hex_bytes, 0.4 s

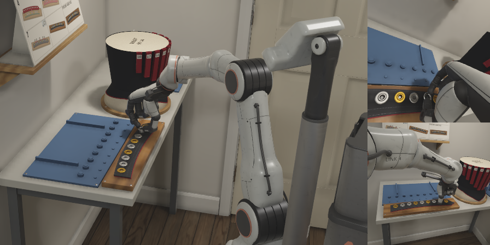R -89 931 1784, 0 100 0, -73 0 68, 6, tips 25 47 155, 25 84 157, 9 64 89, -14 60 80, -31 60 72. Base. Camera 955, 3 45 89, 100 -6 0

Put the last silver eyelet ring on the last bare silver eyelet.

7FC7FE860800800800FFF800800800800800800800800800800800800800800800800800800
